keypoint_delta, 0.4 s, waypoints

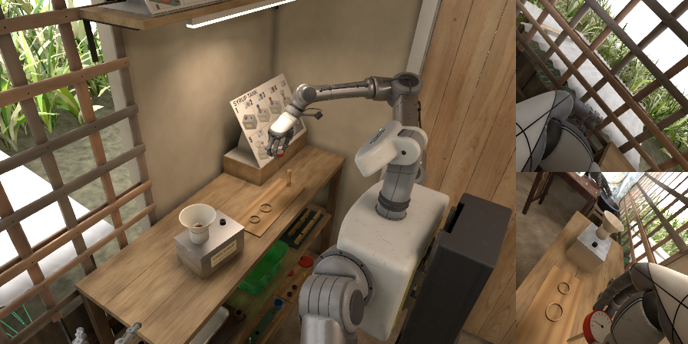R 87 706 1190, -9 99 9, -73 -1 -69, 36, tips 14 24 134, 26 76 135, 7 77 135, -11 46 61. L -322 741 472, -8 21 97, 98 -16 12, 104, tips 9 10 133, 25 -112 135, 7 -113 135, -11 -113 131. Base. Camera 1728, 1 56 83, 100 -1 0

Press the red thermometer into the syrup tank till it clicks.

R438497415506501483510500532t501517497i499491498m500492498r500500500 L500500500
